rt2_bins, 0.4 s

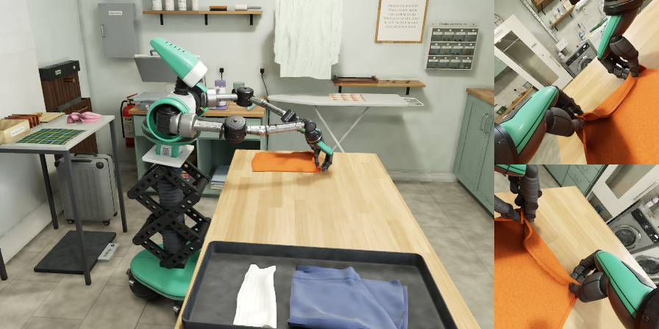R 729 -85 166, -15 -6 -99, 94 29 -16, 5, tips 16 37 124, 21 58 125, 4 57 126, -13 53 122, -27 55 109. L 720 78 193, 32 -9 -94, -90 28 -34, 1, tips 14 -36 125, 21 -54 126, 1 -50 126, -13 -47 121, -28 -49 109. Base. Camera 605 -1904 879, -11 92 -37, 99 12 0

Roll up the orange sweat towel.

0 128 128 128 128 128 128 255 128 124 130 128 130 129 128 129 129 128 127 128 128 127 128 128 128 128 128 128 128 255 128 128 128 128 128 128 128 128 128 128 128 128 128 128 128 128 128 128
